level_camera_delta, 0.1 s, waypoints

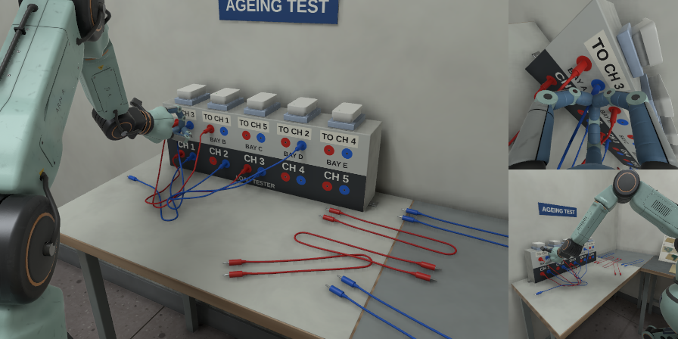R -209 397 1109, 47 39 79, 85 -45 -28, 1, tips 0 -9 133, 5 3 131, -8 6 133. Base. Camera 546, -1 43 90, 100 3 0

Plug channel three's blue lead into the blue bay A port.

R507498513510498494507t500516487i483490484m520486479 B501500500
